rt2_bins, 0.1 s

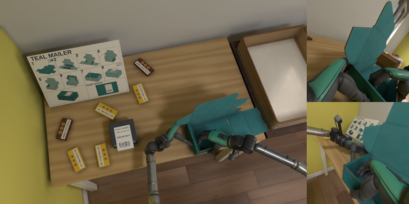R 522 186 841, -18 40 -90, 73 66 15, 50, tips 15 13 125, 19 79 124, 4 78 125, -13 79 122, -27 80 110. L 592 244 858, -8 -91 -41, -98 15 -12, 96, tips 15 12 123, 21 -104 125, 4 -100 126, -13 -95 122, -28 -96 106. Base. Camera 252 442 2121, 37 -2 -93, -5 -100 0

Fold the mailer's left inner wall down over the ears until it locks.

0 127 130 128 127 129 129 75 128 127 128 128 129 128 128 128 128 128 128 128 128 128 128 129 128 128 128 128 128 30 128 128 128 128 128 128 128 128 128 128 128 128 128 128 128 128 128 128
